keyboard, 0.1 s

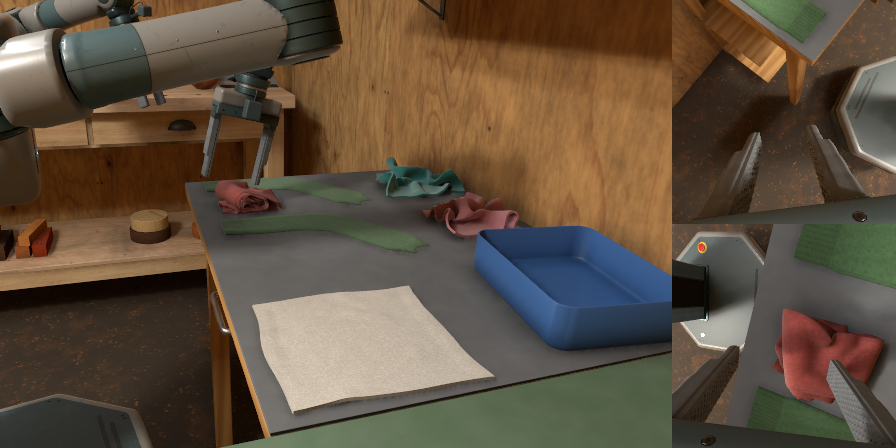R -205 329 1144, -23 97 -11, 86 26 44, 97. L -449 233 1442, 31 94 -15, -42 0 -91, 48. Base. Camera 1203, 1 35 94, 100 -3 0

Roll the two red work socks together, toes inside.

R> d2 f7 i1 l1 z8
